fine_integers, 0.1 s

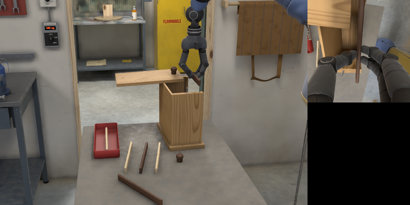R 628 -201 313, -1 -2 -100, -97 -25 1, 5, tips 0 -14 176, 15 13 178, -15 13 178. Base. Camera 668 1509 797, 8 -94 -34, -100 -8 -1
62822,-20141,31282,24685,-19065,124,456,0,-1420,17608,1517,1268,17809,-1517,1304,17807,0,0,0

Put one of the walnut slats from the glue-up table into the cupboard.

62924,-20386,29567,24680,-19046,271,0,0,-65,16988,1517,88,17324,-1517,260,17352,-1,-1,1
